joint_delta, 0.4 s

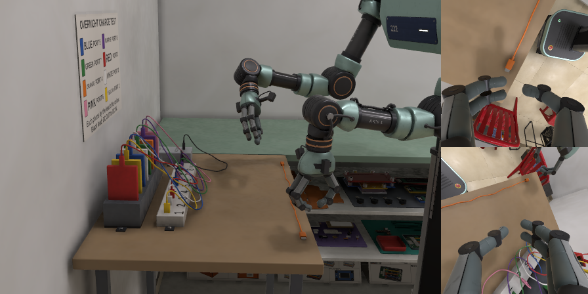R joints 17 6 85 49 -95 -46, 530 -116 1030, 8 68 -73, 59 56 59, 19, tips 0 -19 145, 12 18 147, -12 18 146. L joints 12 -1 88 0 -99 7, 491 229 941, 1 -2 -100, -99 -13 -1, 23, tips 0 20 129, 12 -19 131, -12 -20 130. Torso joints 908. Base. Camera 966 1229 1398, -23 -93 -27, -97 24 1

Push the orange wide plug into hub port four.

R598497374522501472501t500500500i500500500m500500500 L539488388478566443499t500500500i500500500m500500500 B500500500
